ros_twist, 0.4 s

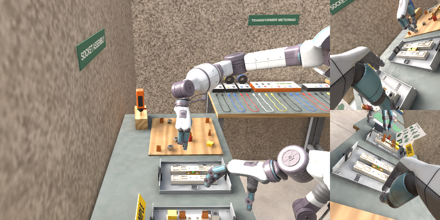R 709 -2 940, -1 -1 -100, 8 100 -1, 0, tips 21 46 153, 24 73 155, 9 55 91. L 557 345 971, 31 -4 -95, -84 45 -30, 119, tips 22 14 152, 30 -130 154, 6 -130 154. Base. Camera 698 1068 1592, 9 -91 -41, -100 -9 -1

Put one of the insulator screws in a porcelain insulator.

right_twist: {linear: {x: -0.036, y: 0.224, z: 0.001}, angular: {x: -0.01, y: -0.01, z: 0.00}}
right_gripper: {position: 0.000}
right_thumb: {thumb_x: 0.000, thumb_y: 0.003, thumb_z: 0.001}
right_index: {index_x: 0.000, index_y: 0.000, index_z: 0.000}
right_middle: {middle_x: 0.000, middle_y: 0.000, middle_z: 0.000}
left_twist: {linear: {x: 0.000, y: 0.000, z: 0.000}, angular: {x: 0.00, y: 0.00, z: 0.00}}
left_gripper: {position: 0.119}
left_thumb: {thumb_x: 0.000, thumb_y: 0.000, thumb_z: 0.000}
left_index: {index_x: 0.000, index_y: 0.000, index_z: 0.000}
left_middle: {middle_x: 0.000, middle_y: 0.000, middle_z: 0.000}
cmd_vel: {linear: {x: 0.000, y: 0.000}, angular: {z: 0.000}}
